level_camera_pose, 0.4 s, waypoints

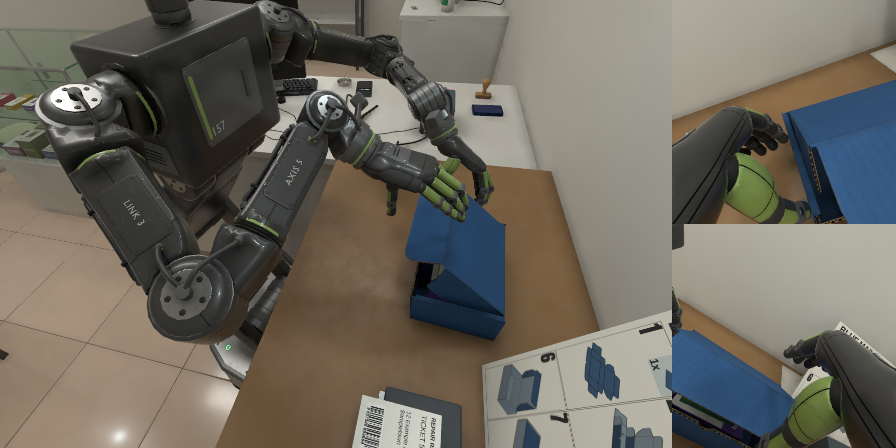R 127 390 408, 32 94 -10, 89 -33 -31, 96, tips 15 -12 123, 21 104 125, 4 106 126, -13 107 122, -28 104 103. L 242 504 544, -13 91 -40, -96 -3 26, 68, tips 15 -5 125, 21 -89 126, 4 -89 125, -13 -89 122, -28 -90 109. Base. Camera 609, -4 72 69, 100 6 0
R532597352532594490589467469096t500500500i500500500m500500500r500500500l500500500 L560626386487591460404497526068t500500500i500500500m500500500r500500500l500500500 B500500500

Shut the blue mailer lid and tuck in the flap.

R536610350523597493592476468096i500502500l500501500 L560632383m500501500r500501500l500501501
